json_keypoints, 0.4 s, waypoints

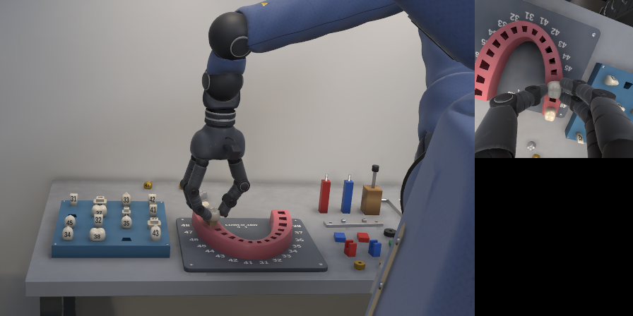R 534 -552 876, 1 0 -100, 77 64 1, 20, tips 0 -22 176, 15 20 177, -15 21 178. Base. Camera 94 777 1420, 27 -92 -30, -95 -31 7
{"arm": {"points": [533.4, -552.1, 996.3, 519.2, -564.6, 876.2, 549.6, -539.3, 876.5], "thumb": [0.0, -21.7, 175.9], "index": [15.2, 19.6, 177.2], "middle": [-15.2, 21.0, 178.2]}, "base": [0.0, 0.0, 0.000]}

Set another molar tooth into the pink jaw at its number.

{"arm": {"points": [532.5, -551.9, 992.7, 523.7, -559.9, 872.7, 543.3, -543.6, 872.8], "thumb": [0.0, -14.9, 174.4], "index": [15.2, 15.3, 175.8], "middle": [-15.2, 14.0, 176.1]}, "base": [-0.4, 0.3, 0.000]}
